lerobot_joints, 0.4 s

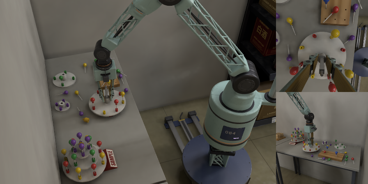R joints 87 37 106 0 37 75, 67 -750 80, 0 0 -100, -31 95 0, 31. Torso joints 50. Base. Camera 1372 -430 1397, -72 -7 -69, -11 99 0
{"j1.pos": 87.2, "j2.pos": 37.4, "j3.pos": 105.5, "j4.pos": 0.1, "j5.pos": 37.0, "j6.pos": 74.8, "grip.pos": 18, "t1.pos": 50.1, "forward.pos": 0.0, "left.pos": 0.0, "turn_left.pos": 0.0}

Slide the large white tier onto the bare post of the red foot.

{"j1.pos": 87.3, "j2.pos": 37.5, "j3.pos": 105.6, "j4.pos": 0.1, "j5.pos": 36.9, "j6.pos": 74.7, "grip.pos": 25, "t1.pos": 50.1, "forward.pos": 0.0, "left.pos": 0.0, "turn_left.pos": 0.0}
